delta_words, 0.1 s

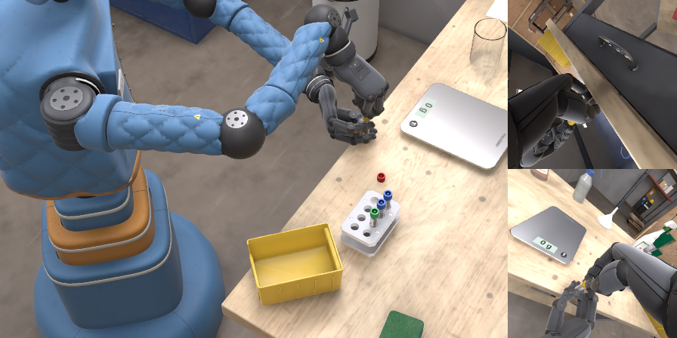R 144 1316 1191, 1 100 0, 74 -1 -67, 0, tips 16 40 124, 24 50 124, 6 49 123, -14 43 57. L 153 1386 1195, 93 -4 -38, 37 -8 92, 0, tips 25 -49 120, 25 -60 123, 6 -31 87, -14 -59 121. Camera 1409, -6 78 62, 100 7 0

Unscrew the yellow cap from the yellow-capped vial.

R left 1 up 1 tipaway 0t502511496i500495498m500495498r500500500 L right 1 tipaway 0 open 1t500491496i499511496m500494509r501508496
